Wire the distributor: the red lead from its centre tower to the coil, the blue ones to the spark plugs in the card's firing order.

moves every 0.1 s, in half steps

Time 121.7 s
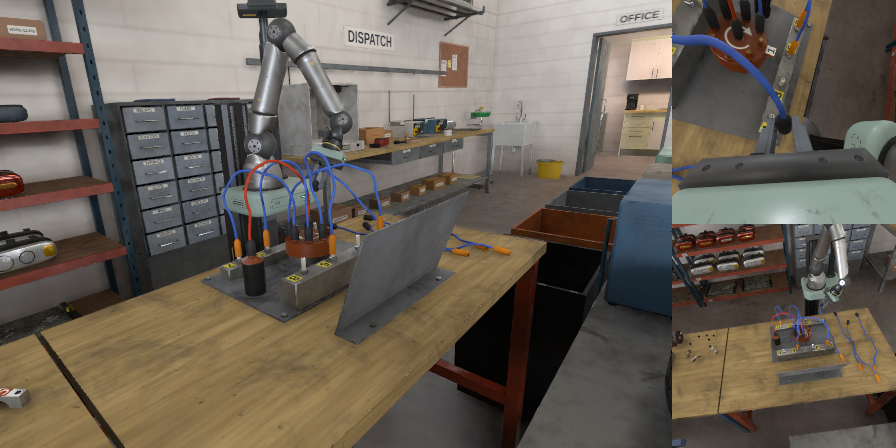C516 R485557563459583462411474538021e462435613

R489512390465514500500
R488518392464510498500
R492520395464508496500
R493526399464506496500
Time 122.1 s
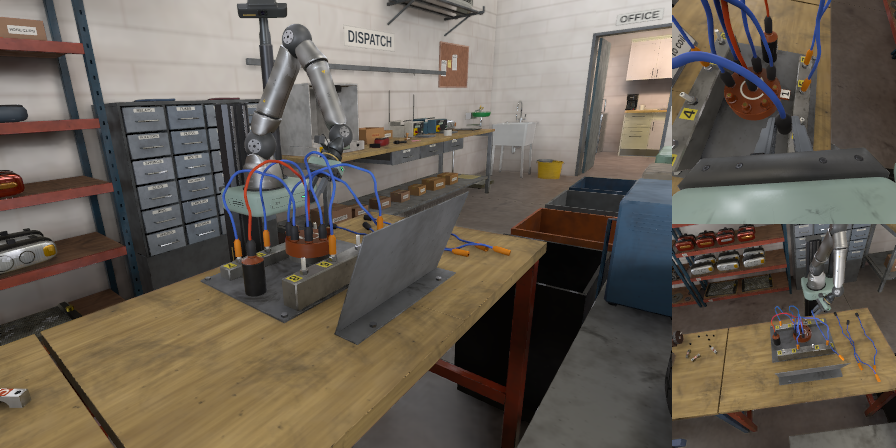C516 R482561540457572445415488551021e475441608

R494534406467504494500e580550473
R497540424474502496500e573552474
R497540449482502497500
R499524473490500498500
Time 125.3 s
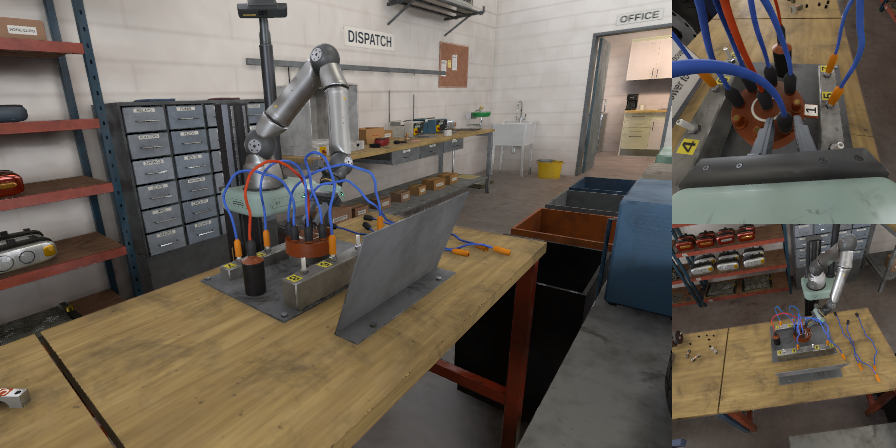C516 R482574526457561434416499554027e497458602

R535462545505498497503
R549478547516496493500
R556504538522494488500
R556524526525494484500
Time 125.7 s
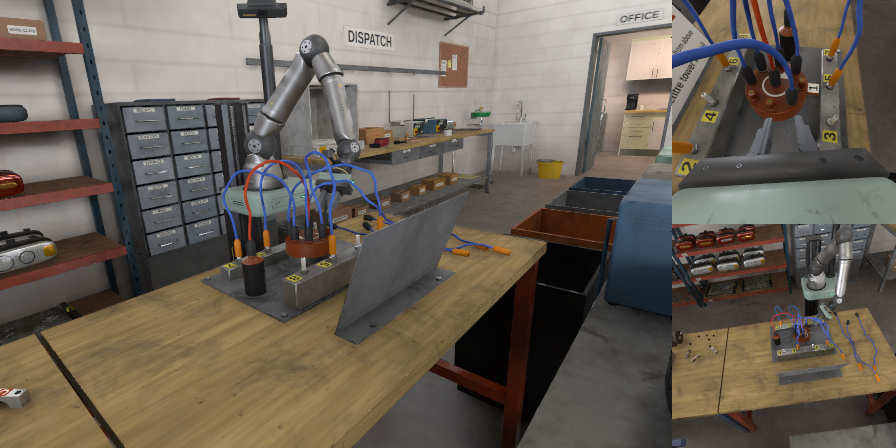C516 R493572535465572441413499550030e489450605

R555534520527492482500
R554538514528492480500
R555538512526492478500
R557538510524490476500
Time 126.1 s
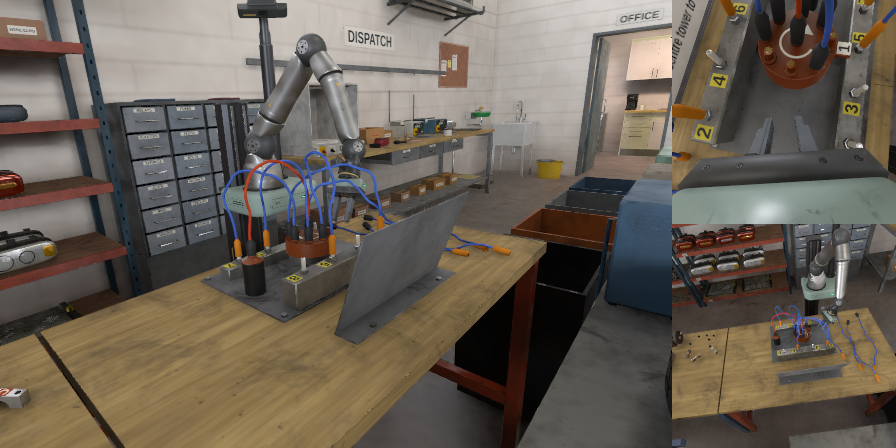C516 R506580538480587455411503545030e487450598

R561536511523490474500
R566532507519490473500
R570530506515490472500
R575528503511492469500
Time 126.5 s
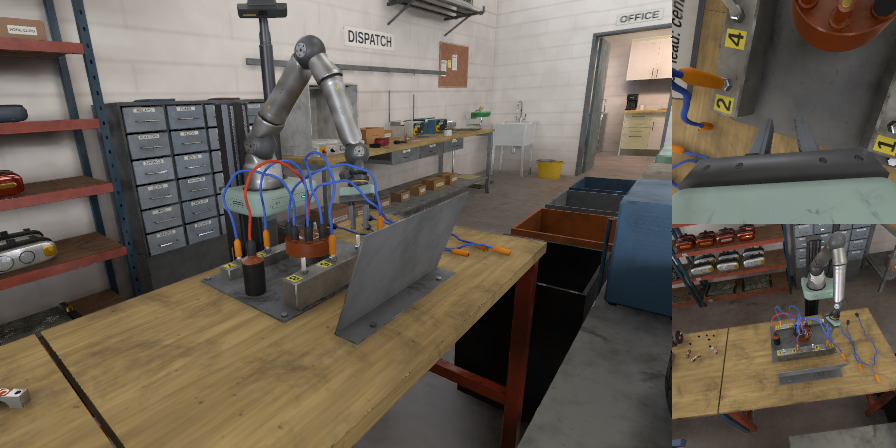C516 R521587540502594466409516539030e486453590

R576530495506492467500
R577536489500492465500
R576536485493494470500
R574530480484498477500
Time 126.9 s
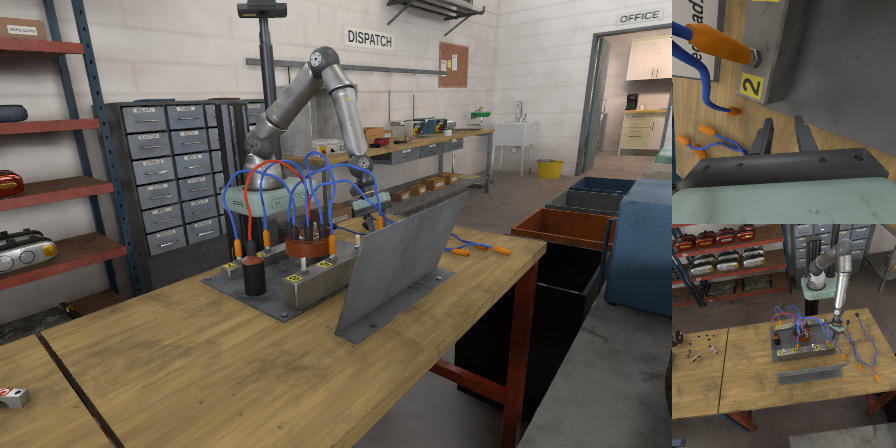C516 R538595537525590465414537534030e497461593

R578516481474502483500
R585494488469508491500
R585484488468510496500
R573492474474510499500
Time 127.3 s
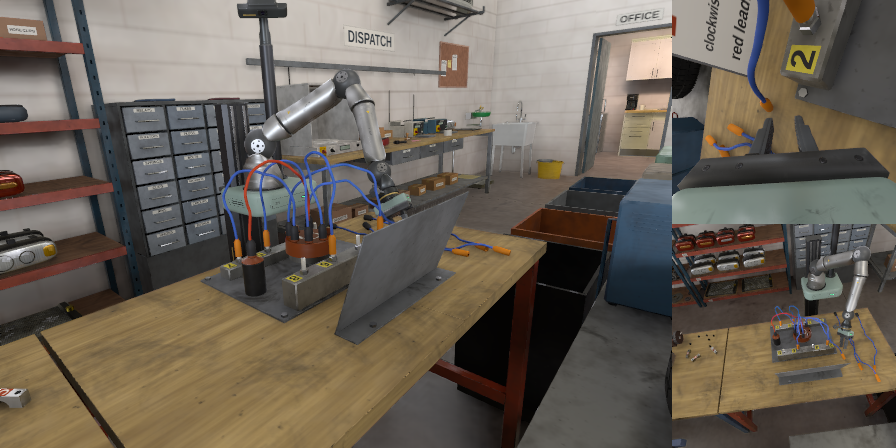C516 R556594534528579446418549529030e515476616

R554502467482508501500
R526502478490504500500
hold
hold
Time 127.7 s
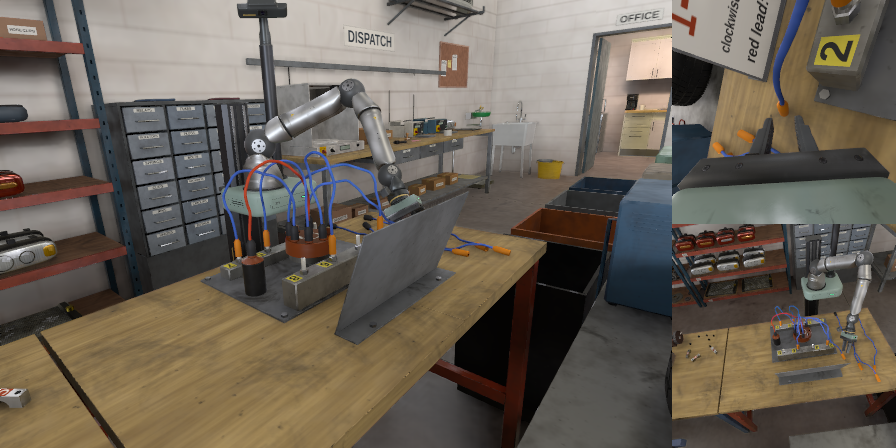C516 R561595530527576440419551528030e519484621

hold
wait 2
R498500498
hold
hold
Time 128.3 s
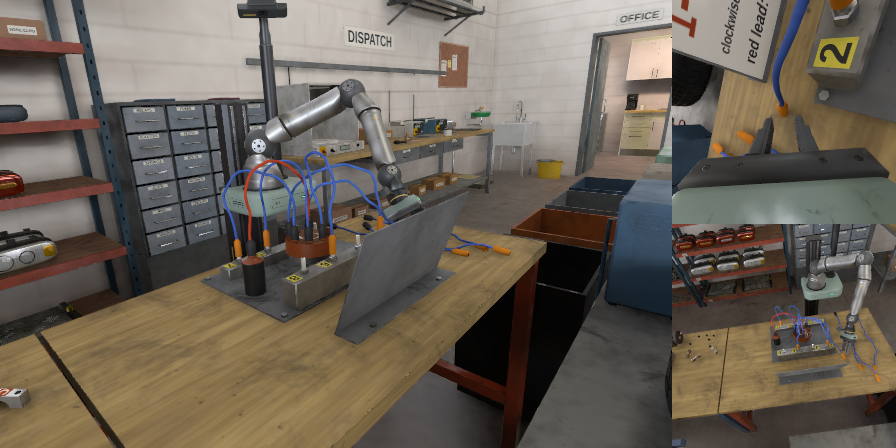C516 R561595529527576440419551528030e520484621

hold
R502508486500496500500
R502518474500494500500
R504522468500492498500
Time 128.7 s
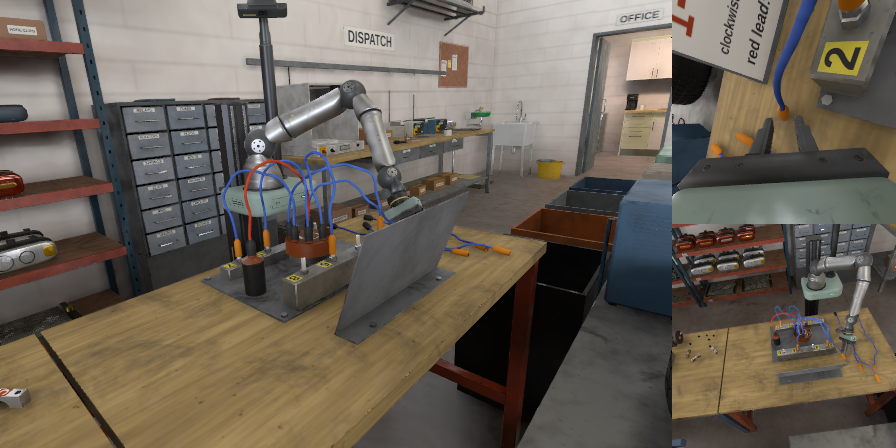C516 R561597526528576441418551526030e520486618

R505518470500492498500
R501512482
R501504496500498500500
hold
